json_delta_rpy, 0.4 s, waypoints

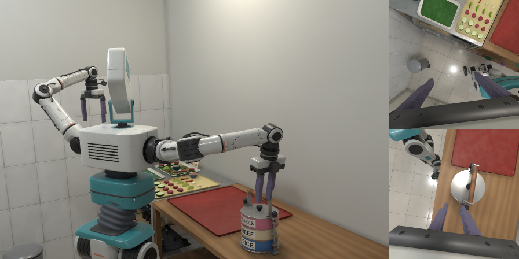R 86 -649 1064, 9 15 -98, 87 -50 0, 40. L 298 395 1286, 0 0 -100, 0 -100 0, 128. Base. Camera -1226 -1109 1568, 86 49 -17, 49 -87 -3

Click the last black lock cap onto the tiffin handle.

{"right": {"position": {"x": 20.2, "y": 80.3, "z": 25.7}, "rotation": {"roll": 0.3, "pitch": 0.2, "yaw": 0.1}}, "left": {"position": {"x": 0.8, "y": 0.1, "z": -0.5}, "rotation": {"roll": -0.1, "pitch": 0.0, "yaw": 0.0}}}
